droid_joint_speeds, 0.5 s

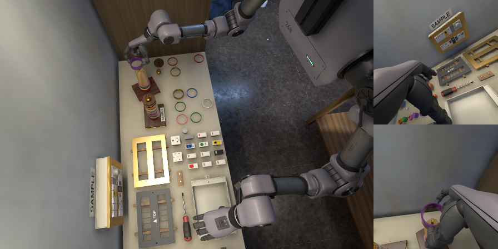R joints 3 20 101 16 -59 52, 540 -360 241, 27 43 -86, 81 -59 -4, 35, tips 15 13 113, 24 81 118, 5 45 62, -12 43 56, -28 40 51. L joints -9 25 121 18 -73 13, 433 359 258, 0 0 -100, -100 0 0, 96, tips 15 12 123, 26 -105 124, 5 -106 125, -16 -106 122, -40 -102 103. Torso joints 720. Base. Camera 505 304 1062, -11 -34 -93, -95 30 0

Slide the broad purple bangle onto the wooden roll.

[-0.02, -0.10, -0.44, 0.09, 0.50, -0.17, 0.80, 0.000, 0.000, 0.000, 0.000, 0.000, 0.000, 0.000, 0.000, 0.000, 0.000, 0.000, 0.000, 0.000, 0.000, 0.000, 0.00, 0.00, 0.00, 0.00, 0.00, 0.00, 0.00, 0.000, 0.000, 0.000, 0.000, 0.000, 0.000, 0.000, 0.000, 0.000, 0.000, 0.000, 0.000, 0.000, 0.000, 0.000, 0.000, 0.000, 0.000, 0.000]
